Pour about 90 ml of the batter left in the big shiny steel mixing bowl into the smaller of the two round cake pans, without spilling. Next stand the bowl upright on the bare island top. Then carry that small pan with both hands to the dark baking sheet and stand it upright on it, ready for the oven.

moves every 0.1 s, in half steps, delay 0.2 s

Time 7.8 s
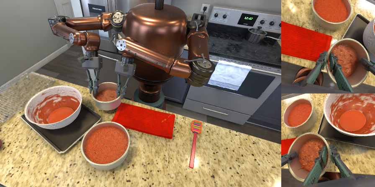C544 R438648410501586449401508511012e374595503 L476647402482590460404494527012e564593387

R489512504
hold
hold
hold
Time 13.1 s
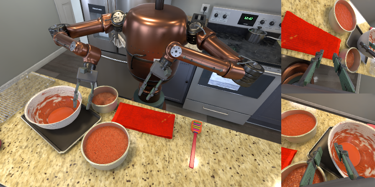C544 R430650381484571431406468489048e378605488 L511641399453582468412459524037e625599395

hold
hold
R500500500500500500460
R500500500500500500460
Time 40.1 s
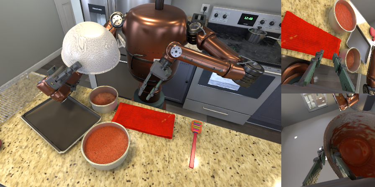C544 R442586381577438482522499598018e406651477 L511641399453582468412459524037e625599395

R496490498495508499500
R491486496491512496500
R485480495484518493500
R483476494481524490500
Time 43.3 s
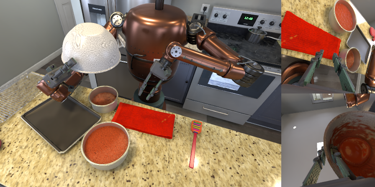C544 R439584380573434481533509594018e408653475 L511641399453582468412459524037e625599395

R513510506518484503500
R507506505513490502500
R504500502
R500494500502502499500
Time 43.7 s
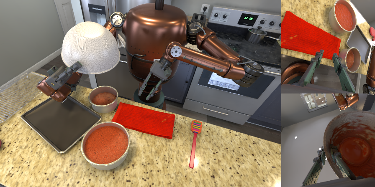C544 R442587381577438483521499598018e406651476 L511641399453582468412459524037e625599395

R495490496496508498500
R490484494491514496500
R485480495484520493500
R481476495479524491500
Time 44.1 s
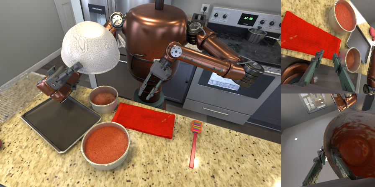C544 R442586381577439483522500598018e406651476 L511641399453582468412459524037e625599395

R479474496476528491500
R475472496473530490500
R474468499472532488500
R472468500471534486500
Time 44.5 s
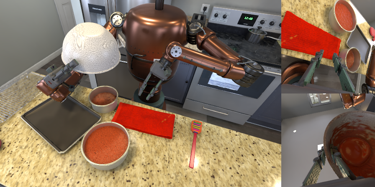C544 R438583380572433481536513592018e410654474 L511641399453582468412459524037e625599395

R472468504471534486500
R473470506472534488500
R473472509473532490500
R475474510475528489500
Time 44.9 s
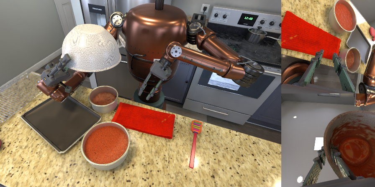C544 R434578380565426481554526580018e415657472 L511641399453582468412459524037e625599395

R478478510478524490500
R484480509483520491500
R488484507489516493500
R494488506493510495500
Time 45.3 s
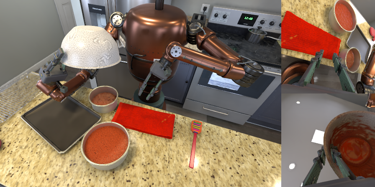C544 R429575382559421483567536565018e419659470 L511641399453582468412459524037e625599395

hold
R498496501500502496500
R500496500
hold
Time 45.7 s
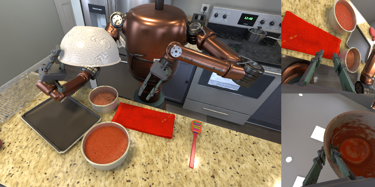C544 R428573383557419485571539559018e420659469 L511641399453582468412459524037e625599395

hold
hold
hold
hold
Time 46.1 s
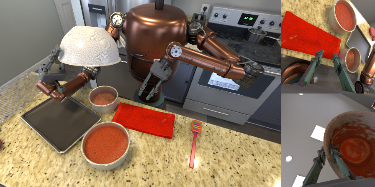C544 R428573383556419485571538559018e421659469 L511641399453582468412459524037e625599395

hold
hold
R502498499505498497500
R502500496508496498500
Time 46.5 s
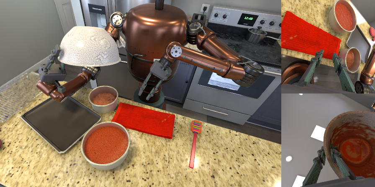C544 R428573383556419485571538559018e421659469 L511641399453582468412459524037e625599395

R508502493511490498500
R510506490516486500500
R514510488522480501500
R515514487527476503500
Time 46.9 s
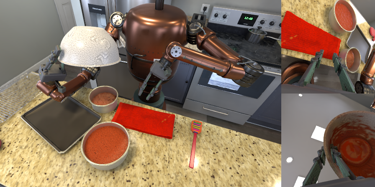C544 R429574382557419484569537562018e420658469 L511641399453582468412459524037e625599395

R519518485531472505500
R522520485534470506500
R526524485535470508500
R527528487537468509500
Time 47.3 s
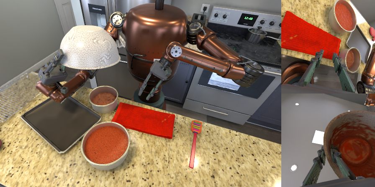C544 R431576380561423483560531574018e416657470 L511641399453582468412459524037e625599395

R527528491537468509500
R527528494537468509500
R526528497536470510500
R525526499533472509500
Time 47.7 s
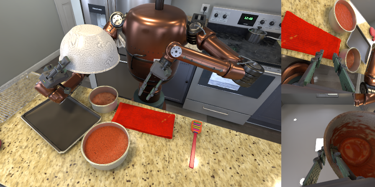C544 R435582378569431481542517589018e410653472 L511641399453582468412459524037e625599395

R522520501529476506500
R518516503524480505500
R514510504518486503500e489492502
R509506504514490504500e495496499
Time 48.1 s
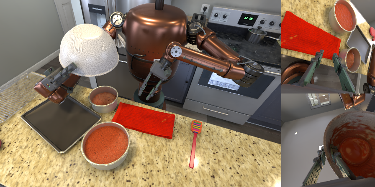C544 R439586377576437481526503596018e406650473 L511641399453582468412459524037e625599395

R504500502507496500500e497498499
R498494501502502499500
R495490499495508496500
R489484497490514494500
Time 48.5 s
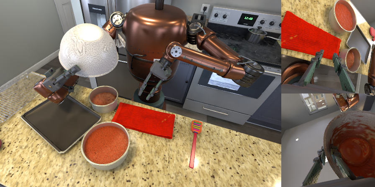C544 R440588378578440482521498598018e405649473 L511641399453582468412459524037e625599395

R486478496484518493500
R482474497481522490500
R477470497478526490500
R474468499474530487500
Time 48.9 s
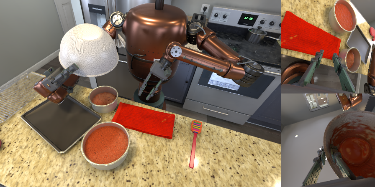C544 R439586377576438481527504596018e407650473 L511641399453582468412459524037e625599395

R470466501471532486500
R470466504469534486500
R469466506470534487500
R469466511470532487500
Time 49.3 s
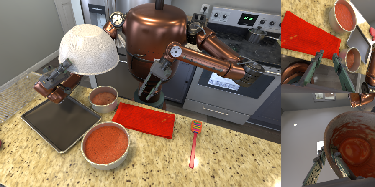C544 R434581377569430481545520587018e412653471 L511641399453582468412459524037e625599395

R472468512472530488500
R476472514474526487500
R479478512480524489500
R484480512482520489500
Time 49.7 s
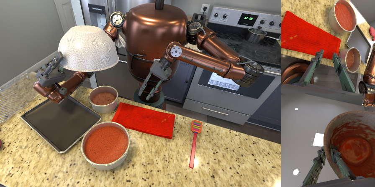C544 R429576379561423483561532572018e416655468 L511641399453582468412459524037e625599395

R487484510488514491500
R492488507492508493500
R497494502500502496500
R503498498505498497500
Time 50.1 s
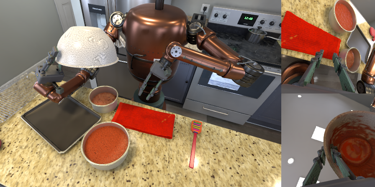C544 R426573380556419485570537561018e419657467 L511641399453582468412459524037e625599395

R509504495511492498500
R514508492516488500500
R517512490523482503500
R523516487528478505500
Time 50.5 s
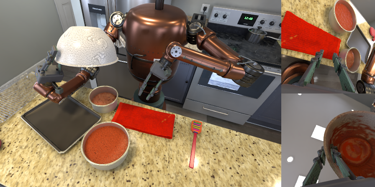C544 R426573380557419486569537563018e419656467 L511641399453582468412459524037e625599395

R526518489532474507500
R529522490535470508500
R532526491536468510500e470488512
R533528493537468509500e470488513
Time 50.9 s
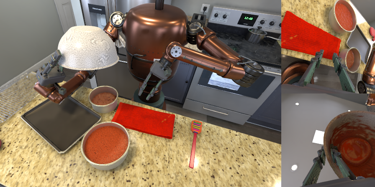C544 R430576378562423482558530576018e415655470 L511641399453582468412459524037e625599395

R532530495537468509500e471486510
R531528498537468509500e470484512
R529528502536470510500
R525524504533472509500
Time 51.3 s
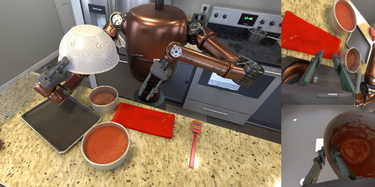C544 R435582377570431481541517589018e410652471 L511641399453582468412459524037e625599395

R522520506529476506500
R517516506524480505500
R515512505518486503500
R511506503513492502500
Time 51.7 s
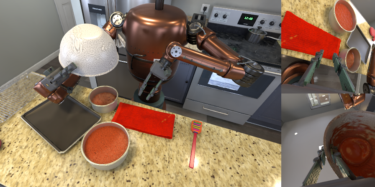C544 R439586377576438481526503597018e406650473 L511641399453582468412459524037e625599395

R505500501
R500494500502502499500
R494490497496508498500
R488484495490514494500
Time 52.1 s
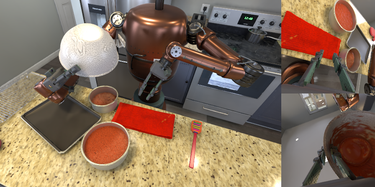C544 R440587378578440482521498598018e405649474 L511641399453582468412459524037e625599395

R484478496484518493500
R481474495481522490500
R476470498476526491500
R474468499472530488500
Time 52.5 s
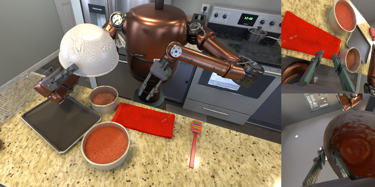C544 R438585377575437481529506596018e407650473 L511641399453582468412459524037e625599395

R471466503471532486500
R471466505469532486500
R470466508469532486500
R471466510470532487500
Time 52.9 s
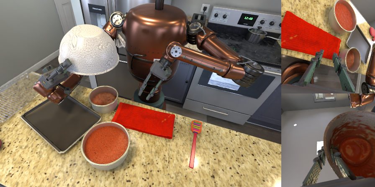C544 R434581377569430481545520587018e412653471 L511641399453582468412459524037e625599395

R472470512472530488500
R475472512475528489500
R479476512480524489500
R483480510482520489500
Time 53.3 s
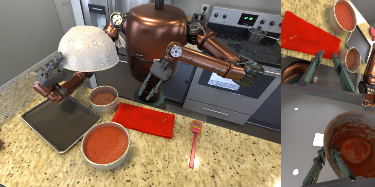C544 R429576379561423483561533572018e416655468 L511641399453582468412459524037e625599395

R489484509488514491500
R491490508493510492500
R496492505
R498496504500502496500
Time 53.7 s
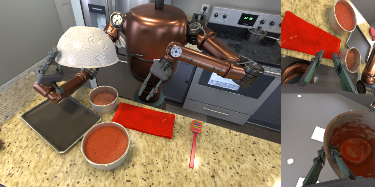C544 R426573380557419486570538561018e419657467 L511641399453582468412459524037e625599395

R500496500
hold
R502496499
hold
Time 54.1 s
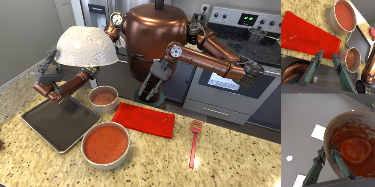C544 R425573381556418486571538559018e420657467 L511641399453582468412459524037e625599395

hold
hold
R501496502
hold
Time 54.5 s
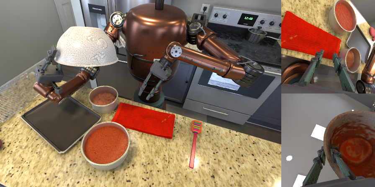C544 R426573381556418486571538559018e420657467 L511641399453582468412459524037e625599395

hold
hold
hold
R502498499505498497500
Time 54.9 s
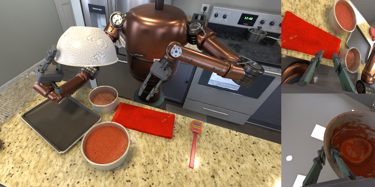C544 R426573381556418486571538559018e420657467 L511641399453582468412459524037e625599395

R505500497508496498500
R508502493513492499500
R511506491516486500500
R515510487523482503500
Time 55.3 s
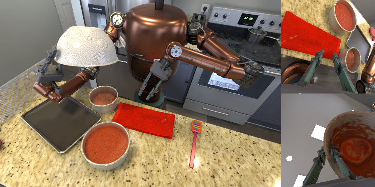C544 R426573381556418486570538561018e419657467 L511641399453582468412459524037e625599395

R521516484525476504500
R523520484532474507500
R526524485535470508500
R527526487537470509500
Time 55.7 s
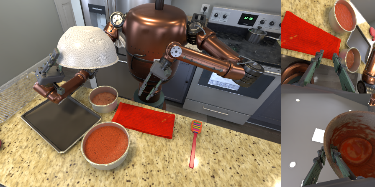C544 R428575379559421484563533570018e417655468 L511641399453582468412459524037e625599395

R530528488539468508500
R532530491540468509500
R531530494538468510500e473482509
R527530498536470510500e474484508
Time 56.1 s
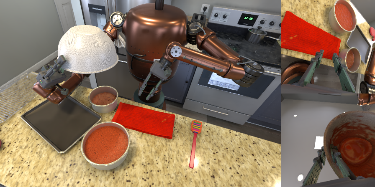C544 R433580376567429481546520587018e411652470 L511641399453582468412459524037e625599395

R525526499533474509500
R523524503529478506500
R519518505525482507500
R515512505519486505500
